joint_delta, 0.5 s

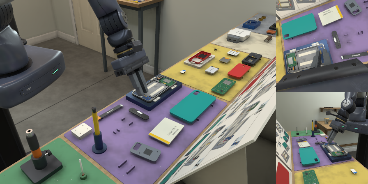R joints -26 45 109 -81 20 -59, 482 123 43, 46 -15 -87, -32 -95 0, 11. Torso joints 545. Base. Camera 713 -456 449, -33 77 -55, 92 38 -1

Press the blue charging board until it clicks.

R499500499507502495492 B500500500
